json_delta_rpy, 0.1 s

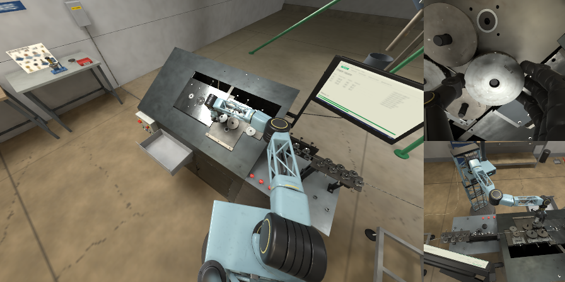R 931 281 1089, 45 -24 -86, -8 95 -31, 98, tips 0 -61 176, 30 52 179, 0 60 178, -30 52 179. Base. Camera 15 216 1938, 60 10 -80, 16 -99 0

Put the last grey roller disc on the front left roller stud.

{"arm": {"position": {"x": 3.3, "y": -1.9, "z": -6.3}, "grip": 0.54}}
